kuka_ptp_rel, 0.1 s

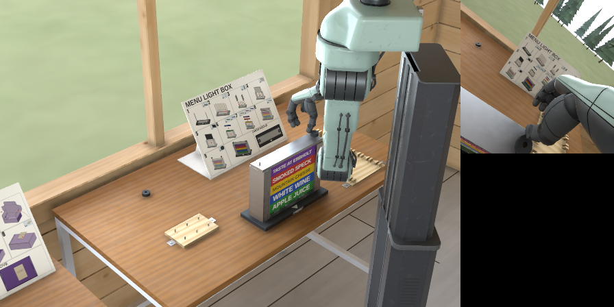R joints 96 22 100 28 -97 -42, 124 -565 243, -1 1 -100, 71 -71 -1, 43, tips 21 27 148, 31 89 150, 8 89 150, -13 48 80. Torso joints 822. Base. Camera 302 1439 1344, 3 -85 -52, -100 -3 -1

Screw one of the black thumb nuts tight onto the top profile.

PTP_REL {A1 0.75, A2 -0.01, A3 -0.07, A4 0.33, A5 -0.22, A6 -0.60}
GRIP(45.2)
SET_thumb({thumb_x 0.0, thumb_y -1.0, thumb_z 0.0})
